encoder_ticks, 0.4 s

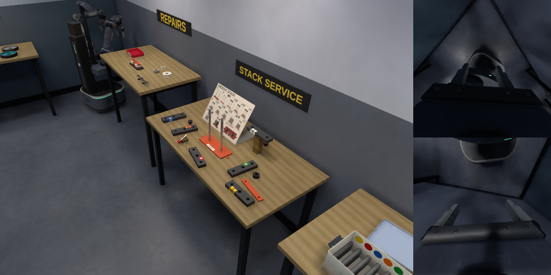R joints -30 13 8 89 -18 91 40, 369 -79 859, 0 0 -100, 0 100 0, 110. L joints -14 -3 2 93 -19 96 43, 341 241 879, 0 0 -100, 47 -88 0, 62. Torso joints 205. Base. Camera -1716 -3317 1897, 62 53 -58, 65 -76 0
1710,2200,2141,3057,1848,3082,2499,110,1886,2009,2069,3108,1831,3137,2542,62,205,0,0,2048

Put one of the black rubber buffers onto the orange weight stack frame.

1708,2199,2141,3049,1849,3090,2498,110,1884,2010,2071,3100,1831,3145,2543,62,162,0,0,2048
